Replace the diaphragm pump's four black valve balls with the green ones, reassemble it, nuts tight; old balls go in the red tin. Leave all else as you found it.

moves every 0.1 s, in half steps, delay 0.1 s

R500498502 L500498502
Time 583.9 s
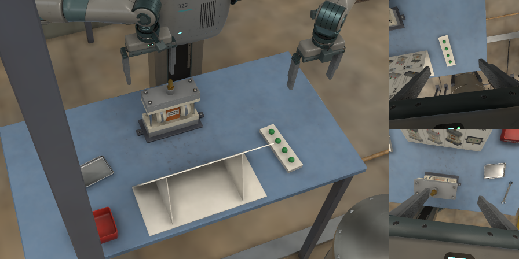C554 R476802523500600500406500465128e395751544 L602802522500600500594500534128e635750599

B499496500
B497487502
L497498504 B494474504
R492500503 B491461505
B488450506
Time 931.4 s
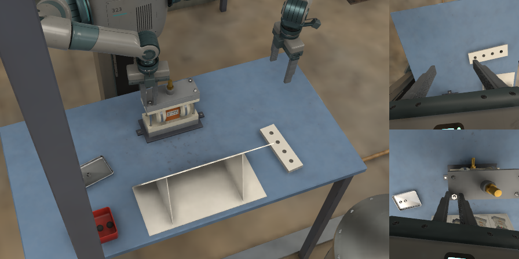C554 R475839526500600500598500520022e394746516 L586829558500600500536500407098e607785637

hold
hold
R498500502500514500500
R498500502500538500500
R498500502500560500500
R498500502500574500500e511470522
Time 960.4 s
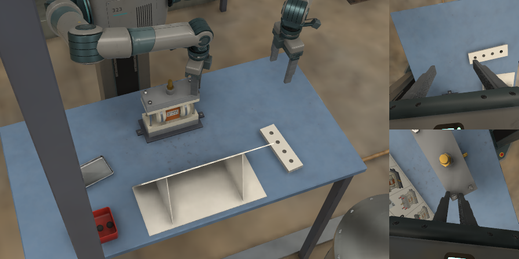C554 R513839541500600500516500599022e433760516 L586829558500600500536500407098e607785637

R498498502502356500500e507550479
R498500502502358500500
R498500502500358500500
R498498502500358500500
R496498501500356500500
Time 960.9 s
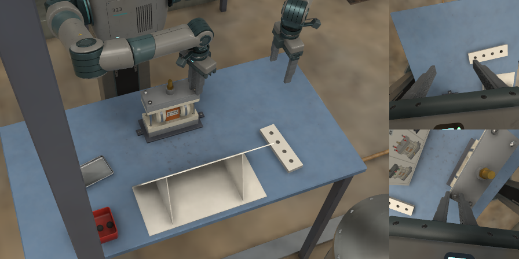C554 R513839541500600500425500566022e434770511 L586829558500600500536500407098e607785637

R496498501500356500500e508540489
R496500501500356500500
R498498502500358500500
R498498502500358500500
R498498500500358500500
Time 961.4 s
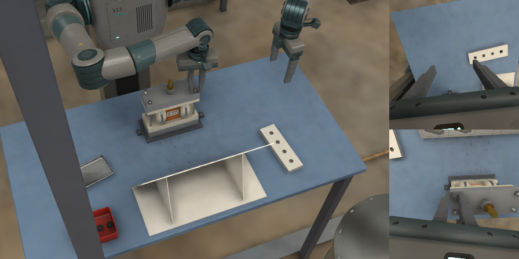C554 R513839541500600500404500472022e435778509 L586829558500600500536500407098e607785637

R498500502500356500500e511532495
R498500502500356500500
R498498502500356500500
R496498501500382502500
R498498502500424500500
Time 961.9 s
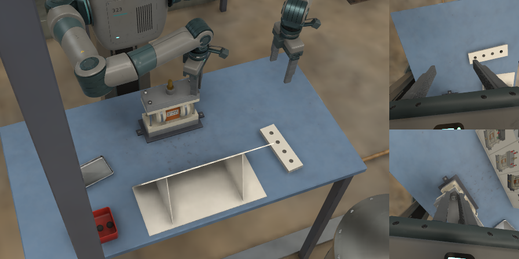C554 R513839541500600500472501404022e436785507 L586829558500600500536500407098e607785637

hold
hold
R496498501500498500484
hold
hold
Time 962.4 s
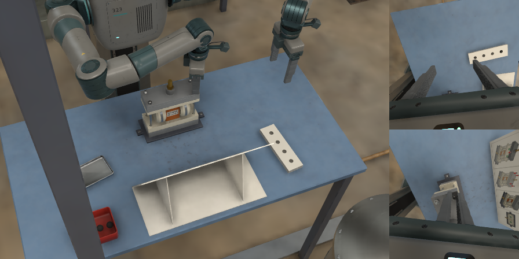C554 R513839541500600500495500400012e437787507 L586829558500600500536500407098e607785637

hold
R496498501500524500500
R496498501500566500500
R496498501498608500500
R496498501498632500500
R496498501500640500500e497464508
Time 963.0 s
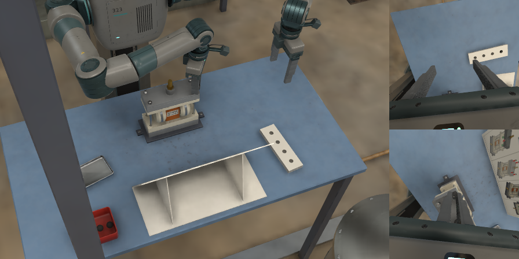C554 R513839541500600500468500405012e436786507 L586829558500600500536500407098e607785637

R497498504500642500500
R497498504500642500500
R497498504500642500500
R497498504500644500500
R499498504500644500500
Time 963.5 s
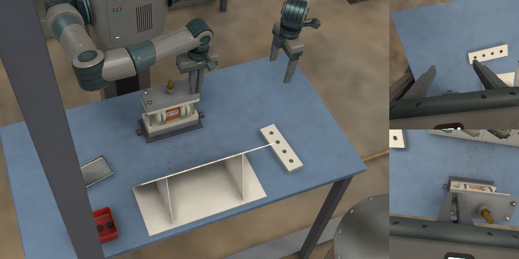C554 R513839541500600500403500475012e435778509 L586829558500600500536500407098e607785637

R499498504500644500500
R501498504498642500500e498462514
R501498504498642498500
R501498504498644498500
R504498503498644498500e495456518
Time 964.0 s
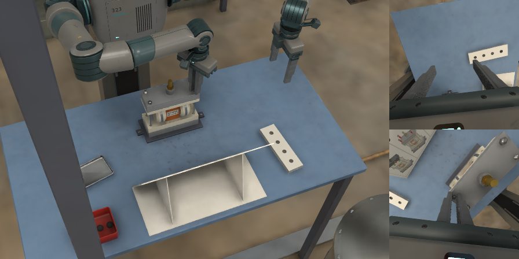C554 R512839541499600500434499576012e434769512 L586829558500600500536500407098e607785637

R504498503498644498500
R504498503498642498500
R504498501498642498500
R504498501498642498500e498450528
R504498499496644497500
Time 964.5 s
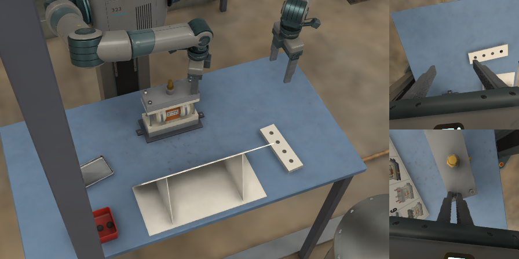C554 R512839542499600501519500598012e433762515 L586829558500600500536500407098e607785637

R504498499496644497500
R504498499496644497500
R503498496496644497500
R503498496496644499500
R503498496496642499500
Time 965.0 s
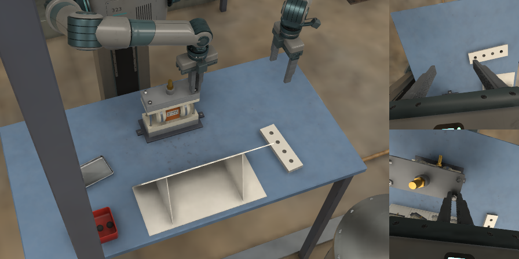C554 R513839542499600501593500536012e433751521 L586829558500600500536500407098e607785637

R501498496496642499500e512442554
R501498496498618500500
R501498496498578500500
hold
R499498496
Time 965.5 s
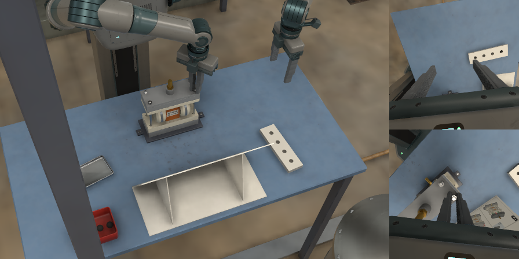C554 R513839542500600501587501450012e434742530 L586829558500600500536500407098e607785637

hold
hold
R499498496498498500510
hold
hold
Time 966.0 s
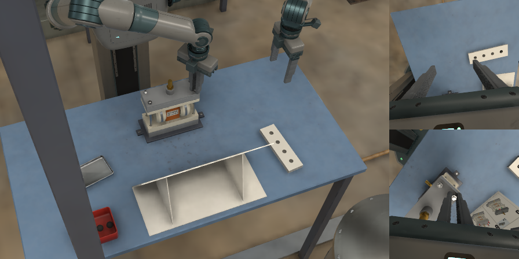C554 R513839542500600501584501445021e434741531 L586829558500600500536500407098e607785637

hold
R495498503498492498500
R495498503500456498500
R496498501500412500500
R498498500500378500500
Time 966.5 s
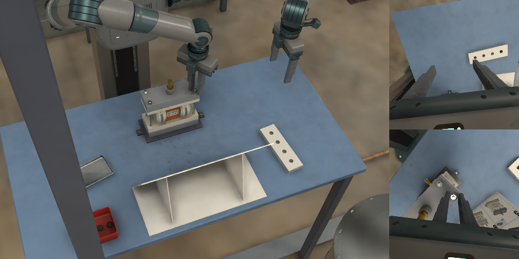C554 R513839542500600500587500451022e434741530 L586829558500600500536500407098e607785637

R498498500500362500500
R498498500500358500500
R498498502500358500500
R498498502500358500500e503554464
R498500502500358500500
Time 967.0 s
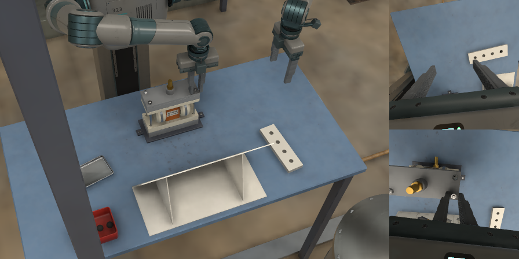C554 R513839541500600500592500539022e433752521 L586829558500600500536500407098e607785637

R496500501500356500500
R496500501500356500500
R496498501500356500500
R498498502502358500500
R498498502502358500500e507546481
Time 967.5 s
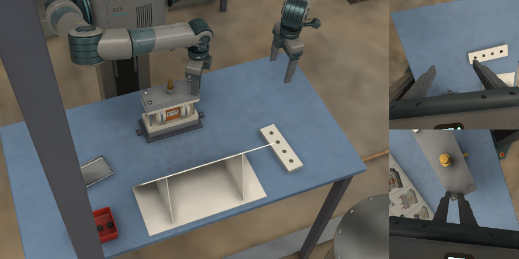C554 R513839541500600500516500599022e433762514 L586829558500600500536500407098e607785637

R498500502500358500500
R498500502500356500500
R498498502500356500500
R498498502500358500500
R496498499500358500500
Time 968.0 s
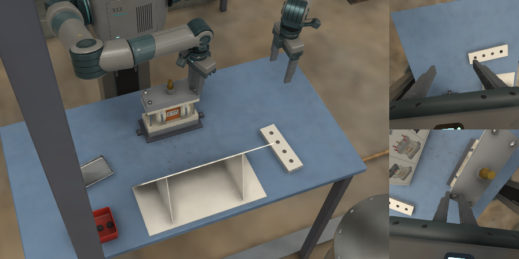C554 R513839541500600500419500558022e434773510 L586829558500600500536500407098e607785637

R496500501500358500500
R496498501500356500500e509536491
R498498502500356500500
R498498502500356502500
R498500502500358502500
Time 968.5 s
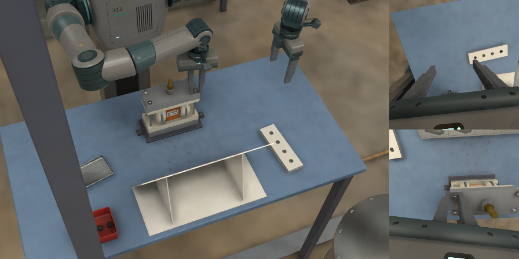C554 R513839541500600500404500472022e435780508 L586829558500600500536500407098e607785637

R498500502500358500500
R498498502500358500500
R496498501500364500500
R496498501500400500500
hold
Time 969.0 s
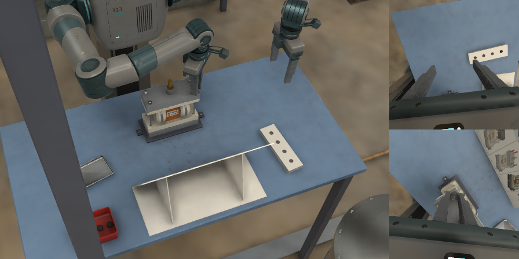C554 R513839541500600500471500404022e437787507 L586829558500600500536500407098e607785637

hold
R498498502500496500484
hold
R498498502500500500500
hold
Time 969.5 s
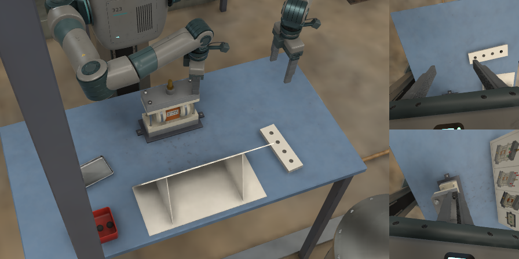C554 R513839541500600500495500400012e437788507 L586829558500600500536500407098e607785637

R498498502500508500500e500492502
R498498502500546500500
R498498502498590500500
R498498502498624500500
R498498502498638500500
R498498502500642500500
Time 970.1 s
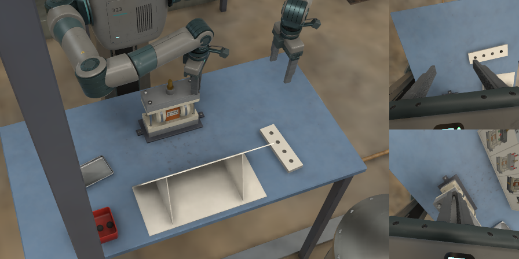C554 R513839541500600500458500409012e437785507 L586829558500600500536500407098e607785637

R498498502500644500500
R498498502500646498500e493466507
R499498504498646498500
R499498504498646498500
R499498504498644500500
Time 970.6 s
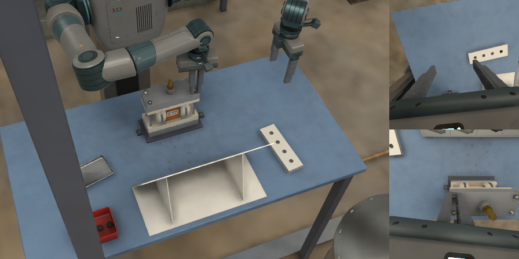C554 R513839541500600500401500487012e435779509 L586829558500600500536500407098e607785637

R499498504500644498500
R501498504500644498500e496460514
R502498502498646498500
R502498502498646498500
R502498502498646498500
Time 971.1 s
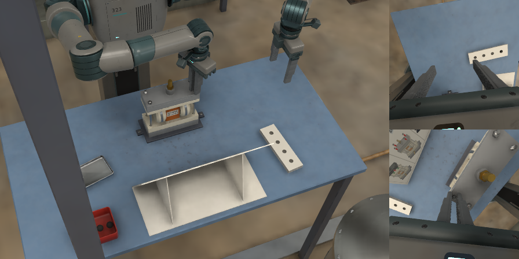C554 R512839541499600500437499578012e434770511 L586829558500600500536500407098e607785637

R504498503498644498500
R504498501498644498500e499452524
R504498501498644498500
R504498501498646498500
R502498498496646497500
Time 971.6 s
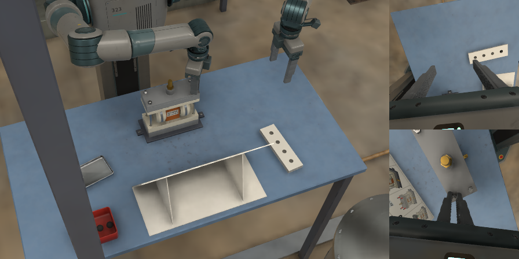C554 R512839542499600501533500594012e433761515 L586829558500600500536500407098e607785637

R502498498496646499500
R502498498496646499500
R502498498498646500500e506444543
R503498496498646500500
R501498496496644499500
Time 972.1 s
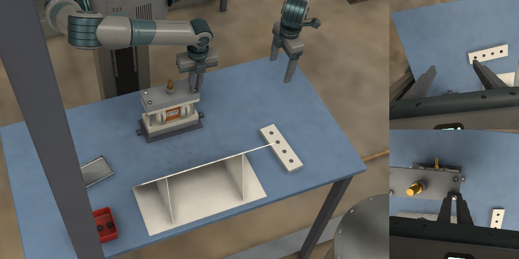C554 R513839542499600501598501521012e433751522 L586829558500600500536500407098e607785637

R501498496496638499500
R501498496496600499500
hold
hold
R498498498498508498500
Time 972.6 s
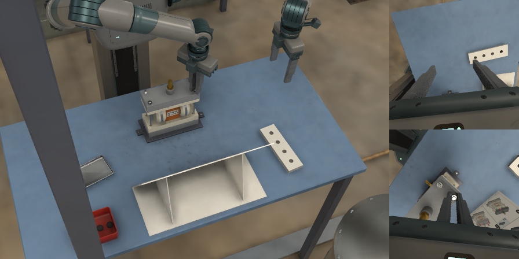C554 R513839542499600501582501442012e434741531 L586829558500600500536500407098e607785637

hold
hold
hold
R498498498500502500510
R498498498500502500509
hold
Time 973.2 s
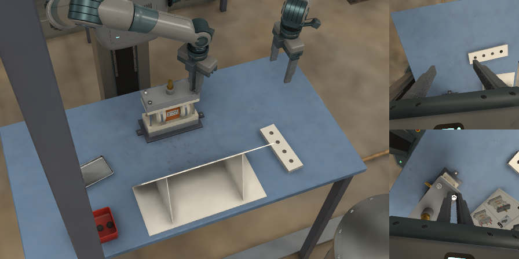C554 R513839542500600500580500441012e434741531 L586829558500600500536500407098e607785637

hold
hold
hold
hold
hold
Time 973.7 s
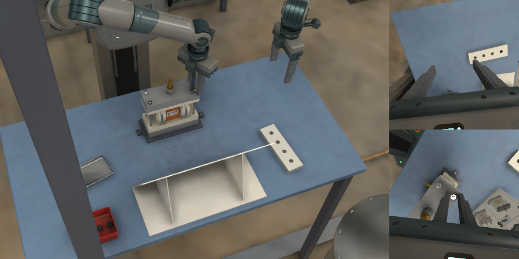C554 R513839541500600501580500440021e434741531 L586829558500600500536500407098e607785637

R496498501500478500500
R498498502500442500500
R498498500500406500500
R498498502500386500500
R498500502500378500500
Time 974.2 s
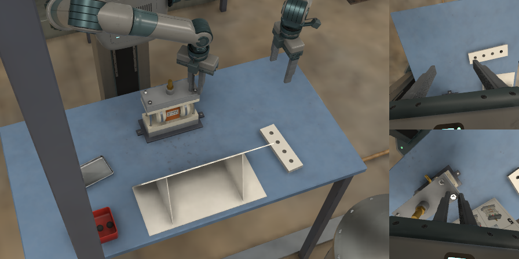C554 R513839541500600500595500469021e434744528 L586829558500600500536500407098e607785637

R496498501500378500500
R496498501500398500500
R496498501500434500500
hold
hold
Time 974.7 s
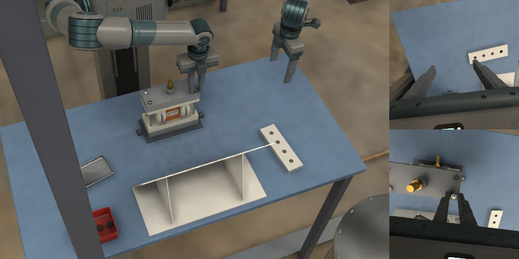C554 R513839541499600500593501538021e433753521 L586829558500600500536500407098e607785637

R498498502500498498485
hold
hold
hold
R500498502500514500500
